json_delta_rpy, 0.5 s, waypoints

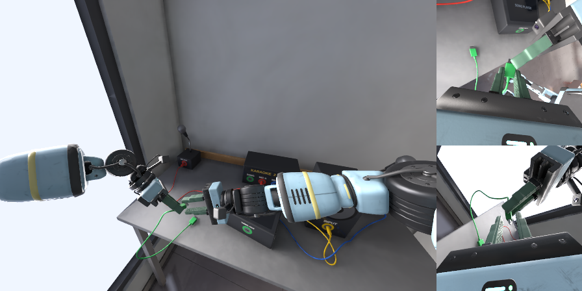R 509 96 977, 14 94 -31, 34 25 91, 28. L 503 127 976, -3 -63 -78, -78 -47 41, 20. Base. Camera 194 0 1364, 88 0 -48, 0 -100 0

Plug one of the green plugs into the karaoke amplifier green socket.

{"right": {"position": {"x": -6.4, "y": -47.8, "z": 15.1}}, "left": {"position": {"x": 0.6, "y": -0.9, "z": 1.5}, "grip": 0.00}}
